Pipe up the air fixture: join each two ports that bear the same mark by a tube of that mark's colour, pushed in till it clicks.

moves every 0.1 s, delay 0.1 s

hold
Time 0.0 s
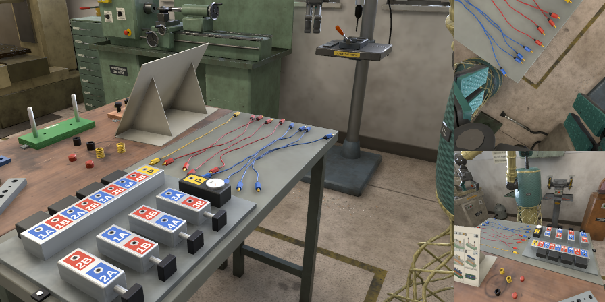C525 R573547602500600501520500598112e603443494

Re505497503
Re513493507
Re513493507
hold
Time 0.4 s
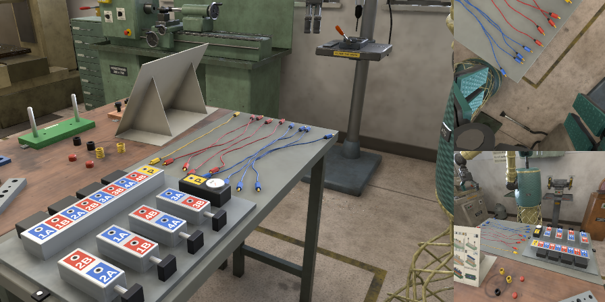C525 R573548602500600501520500598112e606442496

R500499499
hold
hold
hold
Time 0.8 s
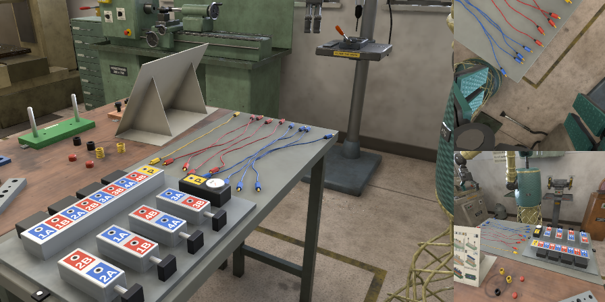C525 R573547602500600501520499598112e607441497

B500500501
B500500506
B500500516
B500500526
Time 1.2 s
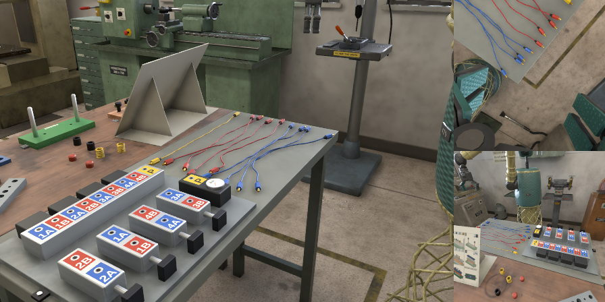C525 R571547601500600500519500598112e607441496

R498500498 B500500536
B500500546
R499499498 B500500554
B500500562
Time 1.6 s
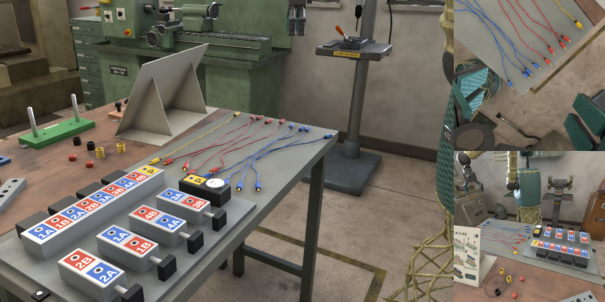C525 R553547587500600500507500600112e602441489

B500500568
R499500499 B500500572
B500500576
B500500578
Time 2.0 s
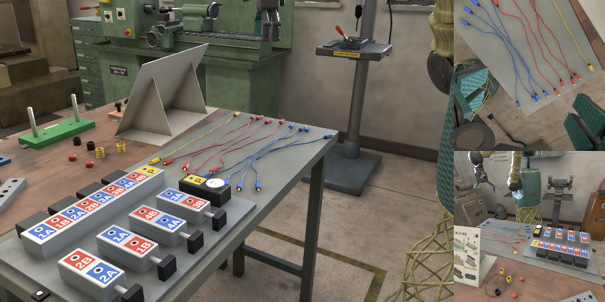C525 R526547559500600500486500599112e595441474

B500500579
R501499499 B500500578
B500500576
B500500572
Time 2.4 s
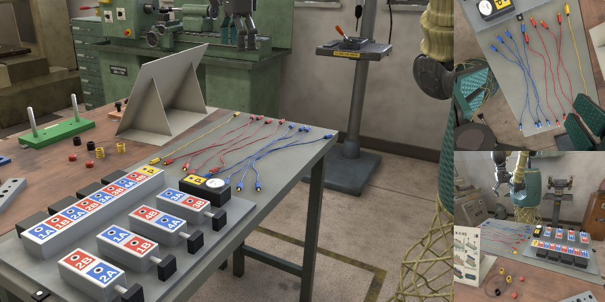C525 R504547520500600500463500593112e591441454

B500500567
B500500561
B500500554
R501500501 B500500544
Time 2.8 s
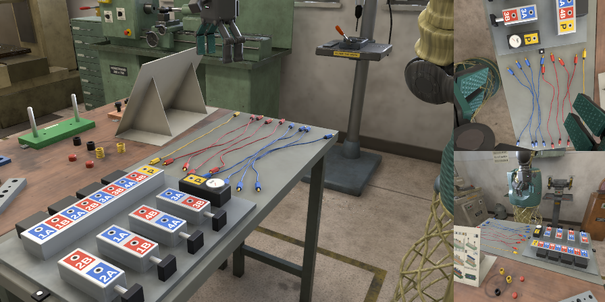C525 R493547485500600500445499584112e592441437

B500500535
B500500525
R500499501 B500500515
R500499502
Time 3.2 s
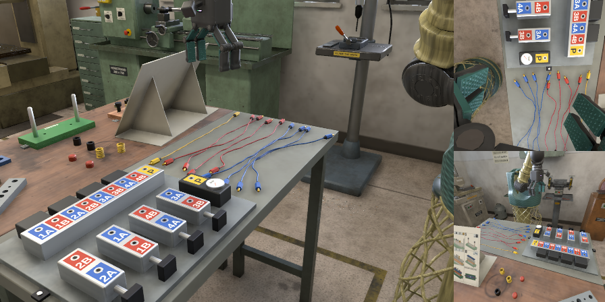C525 R491547468500600500438499578112e593441428

hold
hold
hold
hold
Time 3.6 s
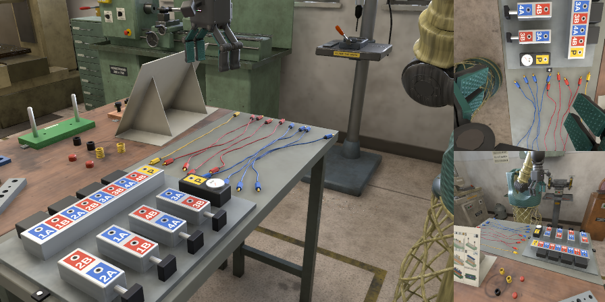C525 R490547468500600500437500578112e593441428

R505508502501504498460
R510517505503508496460
R510520504504512494460
R509517503505515493460
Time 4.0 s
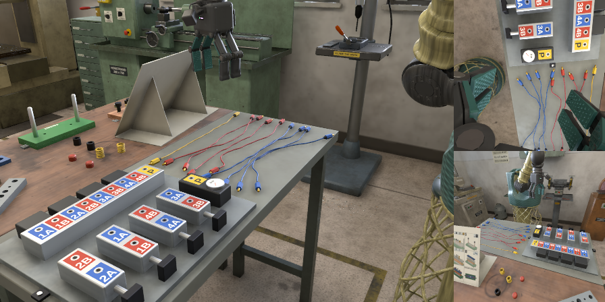C525 R493552469504600503444500583086e592442425

R509515503505517492460e482519476
R509515502504517491474e479520478
R507516503504516491500
R507516503503516491500
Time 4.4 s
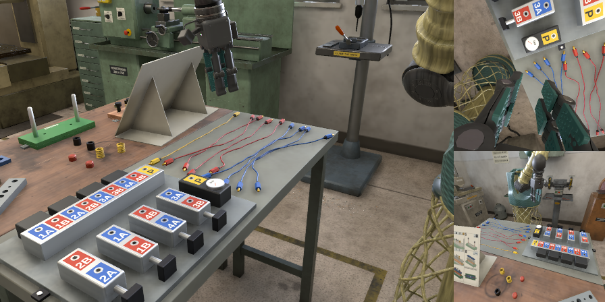C525 R497559470517598506466500594032e584450416

R507516503502516491500
R507515503502516490500
R507516503501517490500
R507516504500517491500e473515499
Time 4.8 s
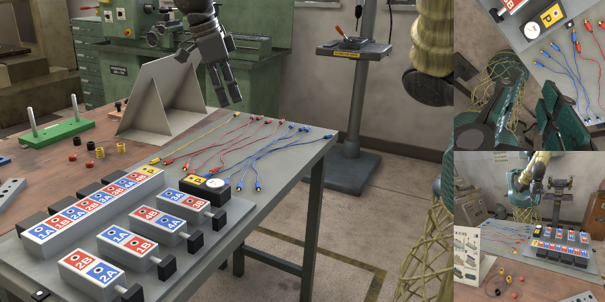C525 R500566472532595503490500600032e574457412

R507516505500516491500e473515501
R506516504500516490500e473513506
R506516504499516490500e473512510
R506516505498516491500e473512512
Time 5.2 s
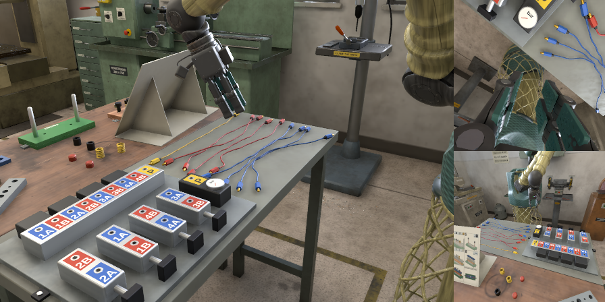C525 R502573473545589493516499599032e562463413

R506516505497517491500e473511514
R506516505497517491500e473511516
R506516506496516492500e474510518
R506516506496516492500
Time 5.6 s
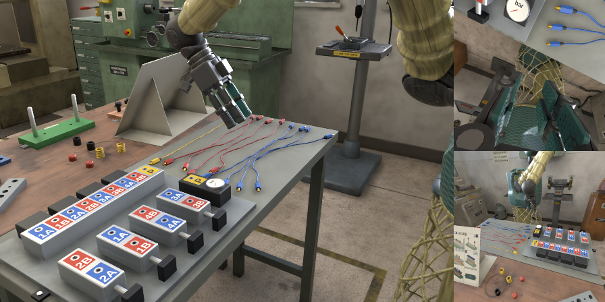C525 R505581476553582477540500592032e550468419

R506516506495517492500
R506516506495517492500
R506517507494516492500
R506517507494516493500e476510527
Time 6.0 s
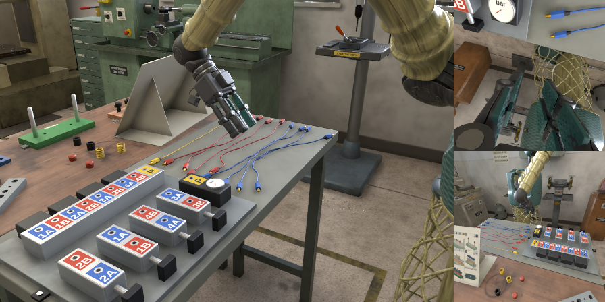C525 R507588478554572458562500579032e539472429

R506517508494517494500e477511527
R507516508493517494500e478510530
R508516508492516494500e479510534
R507516508492516495500e481510535
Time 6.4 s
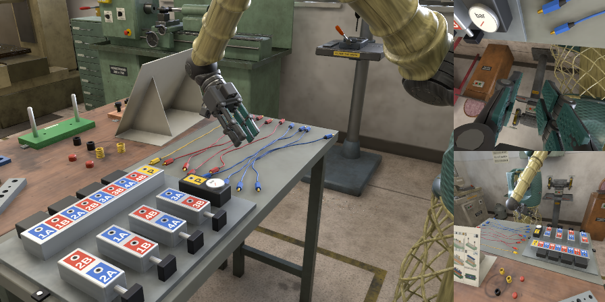C525 R510596482548562437580500561032e529476442

R507517508492516495500e482510536
R508517508492517496500e482511538
R508517508492517497500
R508517509492516497500
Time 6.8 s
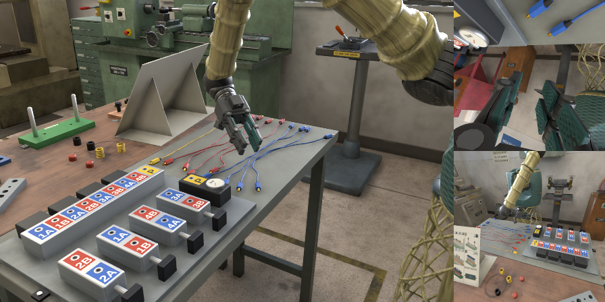C525 R513603486534550420592500539032e520481458

R508517509491516497500
R509517509491517498500e492508556
R510517509491517499500e498505567
R511518509491516499500e497511562
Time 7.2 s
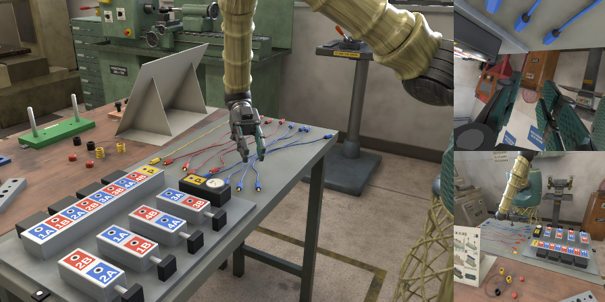C525 R517611490513537408599500515032e515486479

R511519509493512499500
R509519507496508500500
R506512504498504500500
R503504501
